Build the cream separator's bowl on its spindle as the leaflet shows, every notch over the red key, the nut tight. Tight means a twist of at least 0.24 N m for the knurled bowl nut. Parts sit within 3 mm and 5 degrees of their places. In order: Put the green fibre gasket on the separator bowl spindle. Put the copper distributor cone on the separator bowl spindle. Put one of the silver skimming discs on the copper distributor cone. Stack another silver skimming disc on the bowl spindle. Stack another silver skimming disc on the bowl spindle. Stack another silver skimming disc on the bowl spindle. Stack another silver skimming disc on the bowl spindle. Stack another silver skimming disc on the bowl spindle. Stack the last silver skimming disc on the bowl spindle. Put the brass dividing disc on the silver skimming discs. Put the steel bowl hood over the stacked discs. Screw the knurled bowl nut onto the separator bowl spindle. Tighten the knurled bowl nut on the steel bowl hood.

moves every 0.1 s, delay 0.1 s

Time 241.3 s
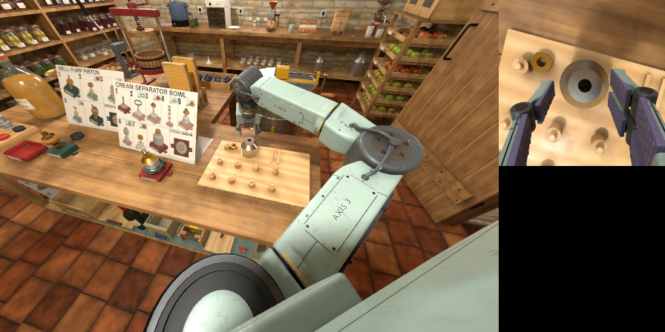C548 R502608393500594534600500501058e561557304 E478548

hold
hold
R499507500
R499514500
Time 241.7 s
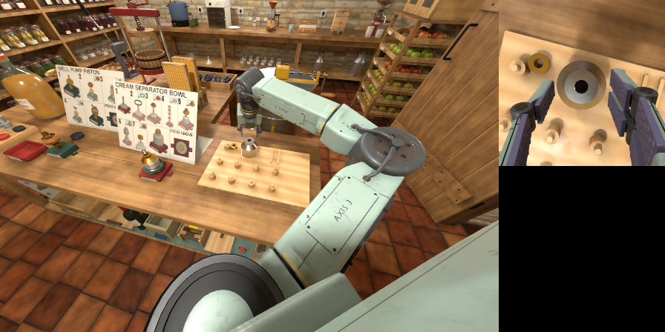C548 R502608393500594535600500500058e562558303 E478548

R500519500
R500518500
R500514500
R500508500
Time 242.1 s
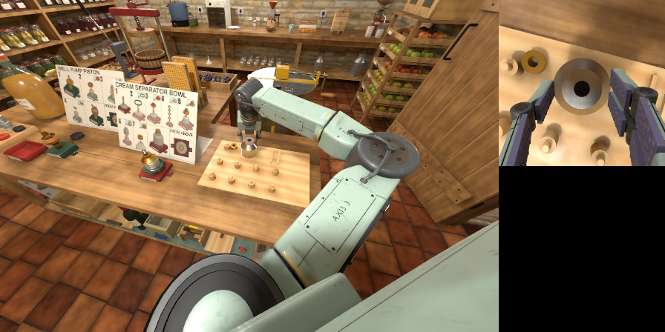C548 R502616393500594535600500500058e562561304 E478548

hold
hold
R500500500500500500475
hold
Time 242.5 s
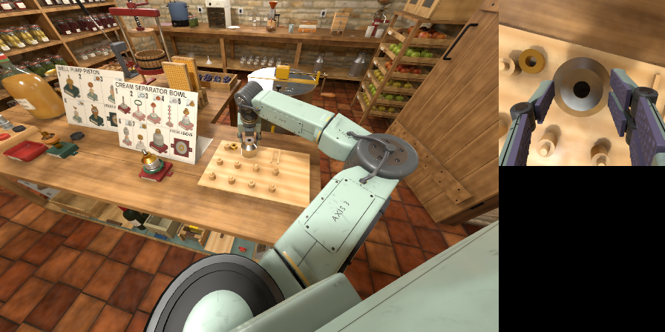C548 R502617393500594535600500500058e562562304 E478548

hold
hold
hold
hold
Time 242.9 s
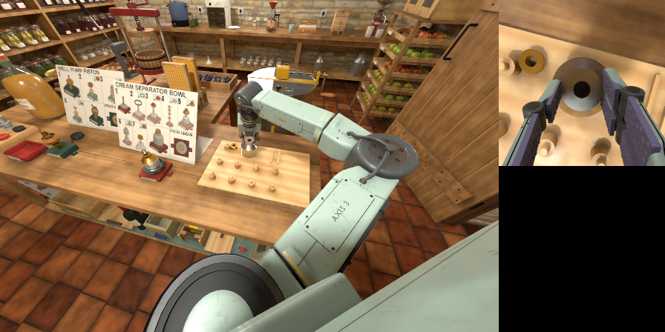C548 R502617393500594535600500500042e562562304 E478548

hold
hold
R499491500
R496482499500499500500
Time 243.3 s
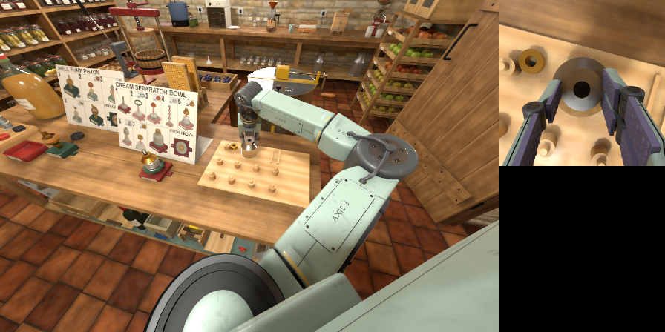C548 R502616393500594535600500500042e562561304 E478548

R482476495500496500500
R466475490500494500500
R453477487500492500500
R450479486500490500500
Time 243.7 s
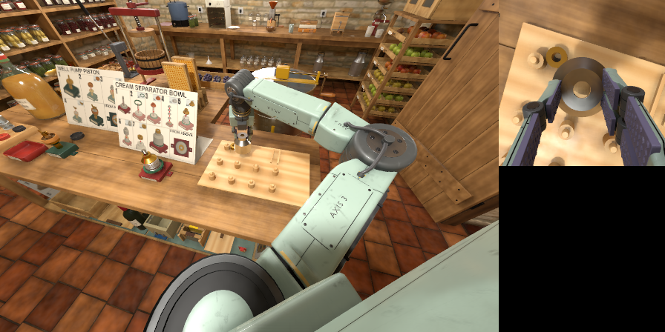C548 R492608390498594535600500506042e560557306 E478548

R449481486500490500500
R449481487501490500500
R448481486500490500500
R449481486500491500500
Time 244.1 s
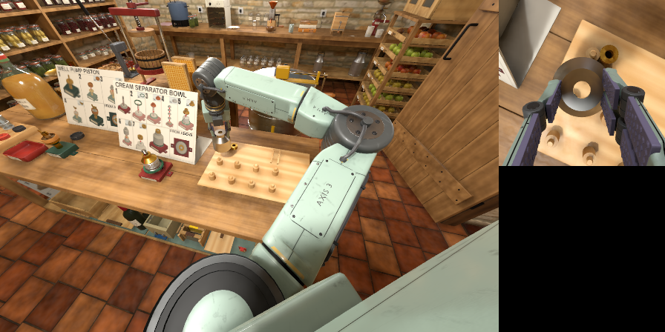C548 R468599384493594534597499523042e548551314 E478548

R449481486500491501500
R449481486501490501500e471494516
R450481486501490500500
R449481486500490500500
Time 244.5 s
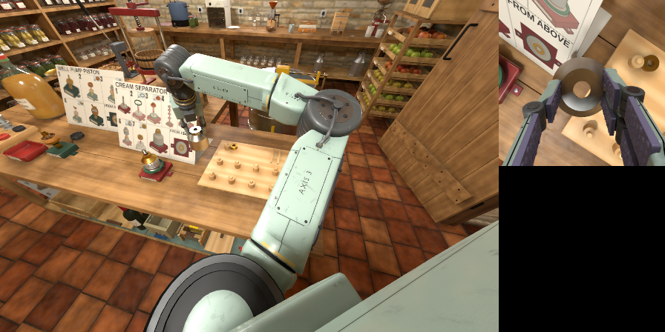C548 R446591378488594533593499536042e535547321 E478548

R449480486500490501500e464500517
R450482486500490501500e464508518
R449487486501490501500e461504515
R446492486501490500500
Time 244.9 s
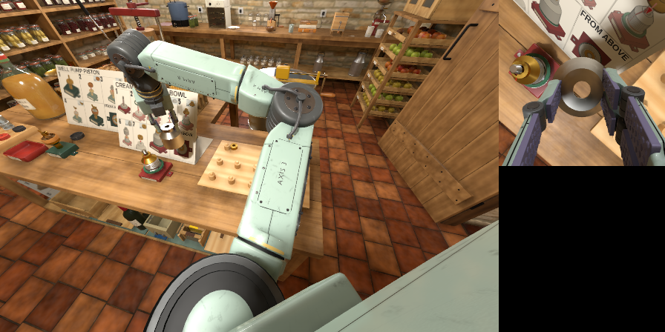C548 R424585372483594530587500549042e519548328 E478548

R450498486501491500500
R455503487500492500500
R467505490500493501500
R478505494500495501500
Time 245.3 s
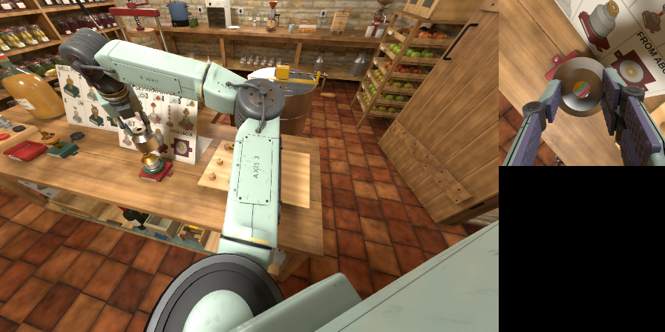C548 R405585367480594528580500560042e504548331 E478548

R490502497
hold
hold
R500499500
R500500500
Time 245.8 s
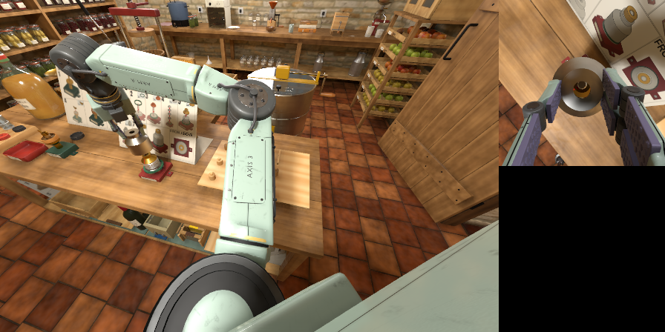C548 R402586366479594528579500561042e502548331 E478548

R500506500
R501514500
R501524500
R500530500
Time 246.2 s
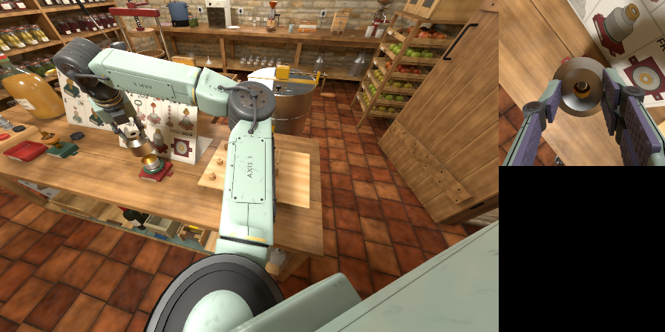C548 R402589366479594528579500561042e503550332 E478548

R500532500
R500529500
R501521500
R501513499
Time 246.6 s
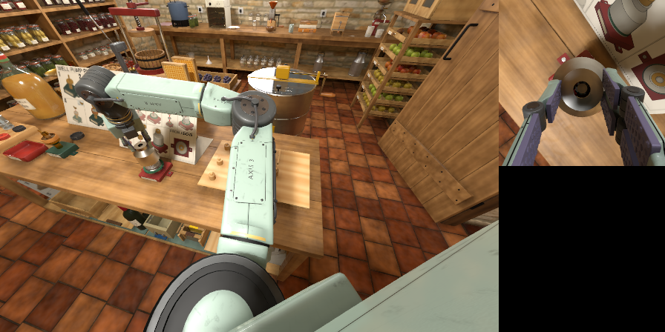C548 R402602367479594528579500561042e504556333 E478548

R501509499
R500508500
R500508500
R500508499
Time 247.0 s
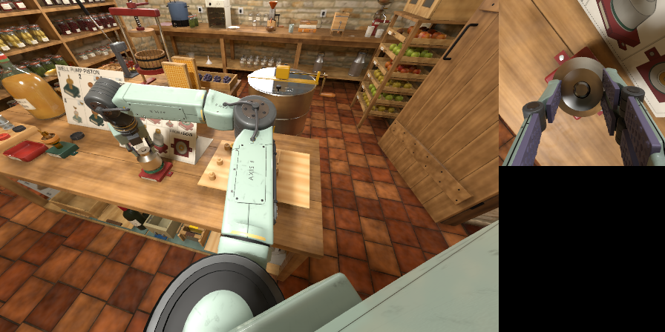C548 R403608367479594528579500561042e505558334 E478548

hold
R500501500
hold
hold
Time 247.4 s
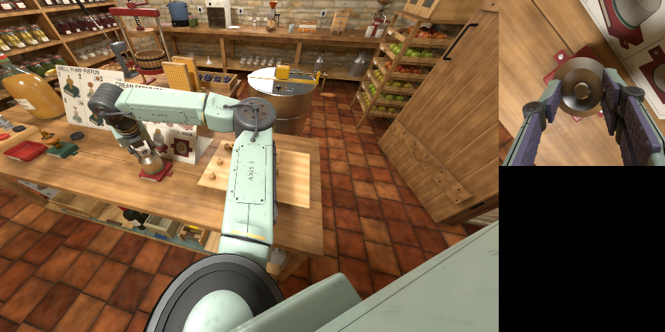C548 R403610366479594528579500561042e505559334 E478548

R500500500499500500514
hold
R500500500500500500500
hold
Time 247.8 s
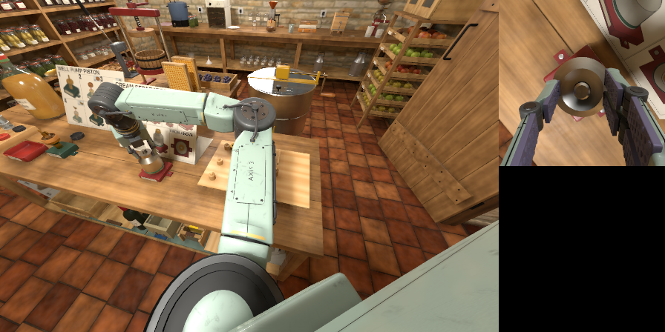C548 R402610367479594527579500561050e504559334 E478548

hold
hold
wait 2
R500492500
R502483500500499500492
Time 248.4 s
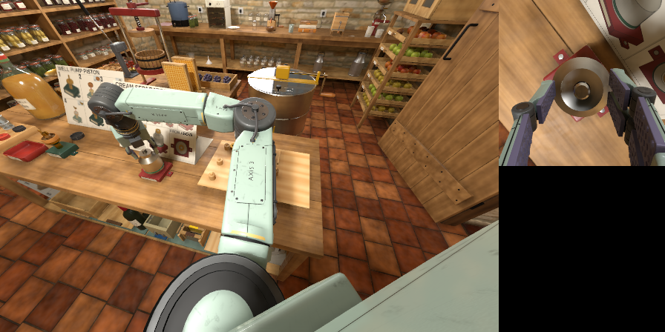C548 R403610367479594527579500561056e505559334 E478548

R512479502501496498500
R525482506502492496500
R537493509503488494500
R544503510503485493500
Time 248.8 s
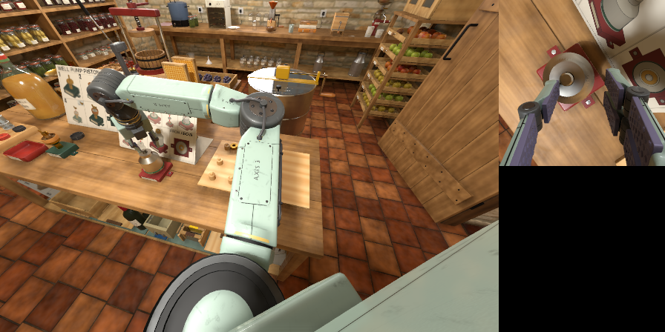C548 R410602368480594528574496567048e508555333 E478548

R546508510503484492500e537508493
R548509511502483492500
R548509511501483492500
R548508511500484492500
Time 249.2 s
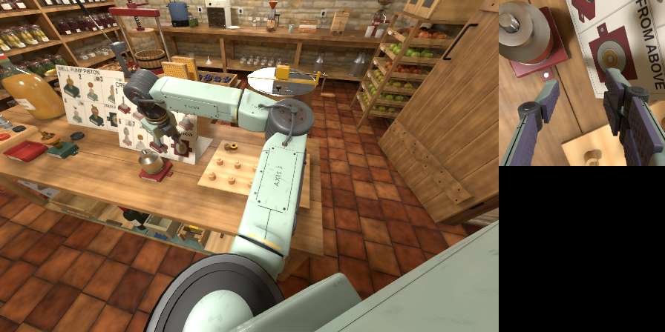C548 R429605372483595527555486582048e523558330 E478548

R547508510499484492500
R547509511497484492500
R546509512497484492500
R548510514497483492500
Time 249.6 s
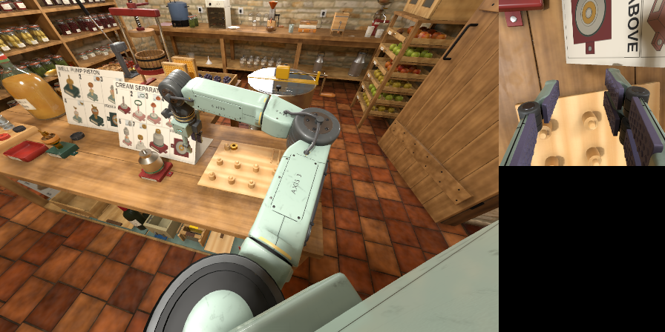C548 R452609377489597521529483594048e539561324 E478548

R545511519496484493500
R544512525494486493500
R540514531493488494500
R536514535493490494500
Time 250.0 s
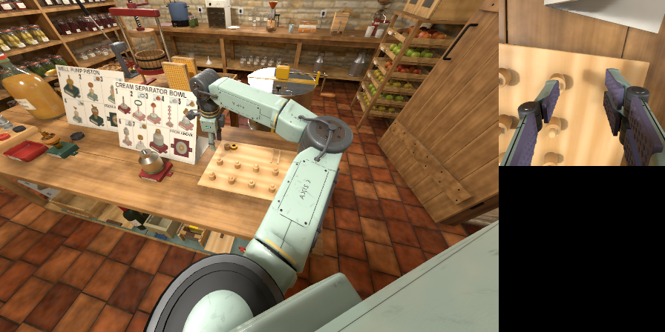C548 R469614386494599513509488599048e543563322 E478548

R530514535493491495500
R526513533494493496500
R519510525496495497500
R513506517497497498500
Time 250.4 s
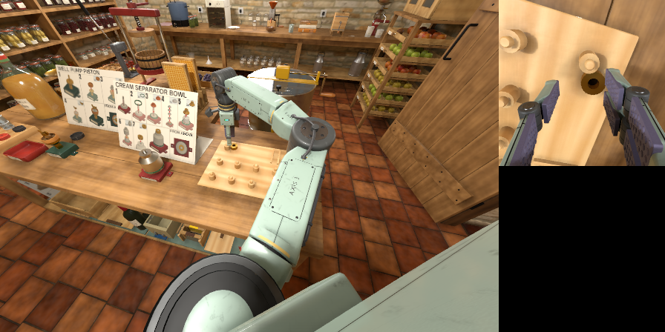C548 R481620400498600502497498600048e537566326 E478548

R505502508
hold
R500500501501500499500
hold
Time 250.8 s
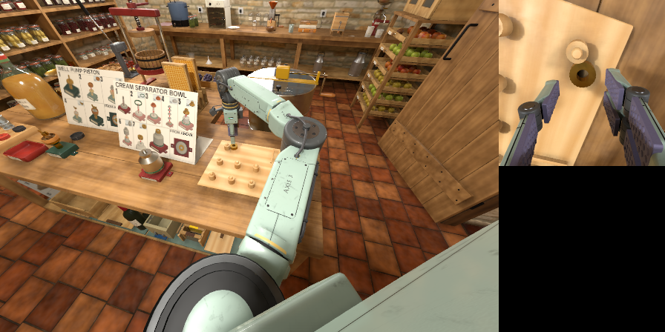C548 R484621403499600500495500600048e533567328 E478548

R500502500
R500510500
R500519500
R500524500
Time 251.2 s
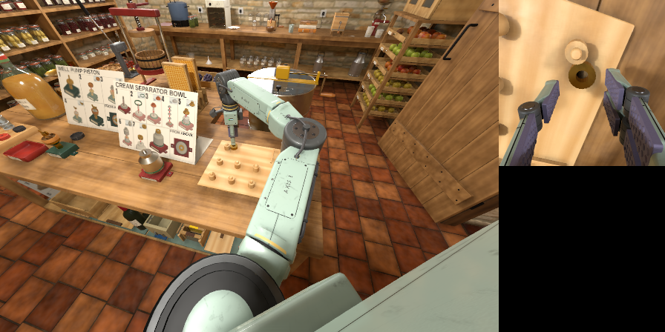C548 R484623403500600500495500600048e533568328 E478548

R500525500
R499519500
R500512500
hold
